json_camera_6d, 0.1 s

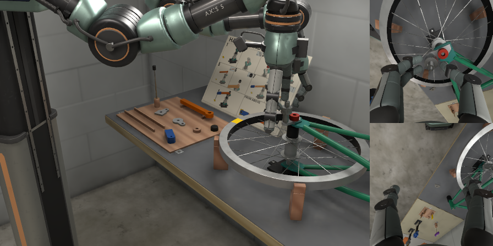R 169 -29 740, 2 90 44, 32 -42 85, 126, tips 0 -75 146, 12 74 147, -12 74 147. L 279 -56 1075, 2 90 44, 99 -8 11, 33, tips 0 25 145, 12 -25 146, -12 -25 146. Base. Camera 1461, -2 -90 -44
{"right": {"position": [0.169, -0.029, 0.740], "rotation": [-0.947, -0.125, 0.295, 0.320, -0.421, 0.849], "gripper": 0.126, "thumb": [0.000, -0.075, 0.146], "index": [0.012, 0.074, 0.147], "middle": [-0.012, 0.074, 0.147]}, "left": {"position": [0.279, -0.056, 1.075], "rotation": [-0.134, -0.436, 0.890, 0.991, -0.079, 0.110], "gripper": 0.033, "thumb": [0.000, 0.025, 0.145], "index": [0.012, -0.025, 0.146], "middle": [-0.012, -0.025, 0.146]}, "base": [0.000, 0.000, 0.000]}

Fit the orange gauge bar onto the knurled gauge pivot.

{"right": {"position": [0.169, -0.029, 0.740], "rotation": [-0.947, -0.125, 0.295, 0.320, -0.420, 0.849], "gripper": 0.126, "thumb": [0.000, -0.075, 0.146], "index": [0.012, 0.074, 0.147], "middle": [-0.012, 0.074, 0.147]}, "left": {"position": [0.278, -0.080, 1.065], "rotation": [-0.143, -0.431, 0.891, 0.989, -0.087, 0.116], "gripper": 0.027, "thumb": [0.000, 0.023, 0.145], "index": [0.012, -0.023, 0.146], "middle": [-0.012, -0.023, 0.146]}, "base": [0.000, 0.000, 0.000]}
